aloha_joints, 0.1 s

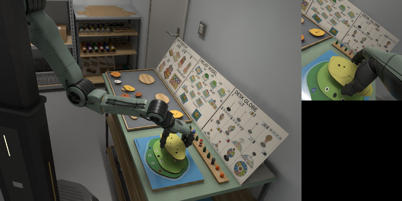R joints 100 28 72 30 -76 -45, 87 -639 111, 7 4 -100, 58 -81 1, 90, tips 19 -2 149, 27 107 150, 5 107 150, -16 103 145. Torso joints 740. Base. Camera -837 -657 904, 83 13 -54, 21 -97 8
[1.743, 0.489, 1.260, 0.517, -1.332, -0.781, 0.78, 0.019, -0.002, 0.149, 0.027, 0.107, 0.150, 0.005, 0.107, 0.150, -0.016, 0.103, 0.145, 0.740, 0.000, 0.000, 0.000]

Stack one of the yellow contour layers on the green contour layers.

[1.743, 0.486, 1.238, 0.520, -1.308, -0.795, 0.65, 0.018, 0.016, 0.150, 0.027, 0.096, 0.150, 0.005, 0.101, 0.149, -0.016, 0.100, 0.145, 0.740, 0.000, 0.000, 0.000]
